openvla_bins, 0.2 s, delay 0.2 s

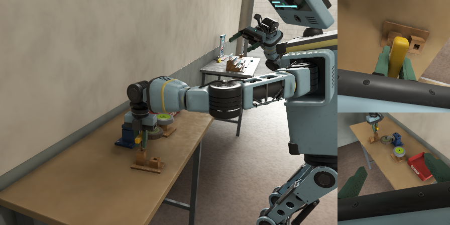R 354 -337 1319, -80 54 -28, -58 -56 59, 110. L -106 119 1013, -3 92 38, 96 12 -23, 17. Base. Camera 593, 3 -93 -38

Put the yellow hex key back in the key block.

128 128 128 128 128 128 255 128 128 128 128 128 128 1 128 128 128
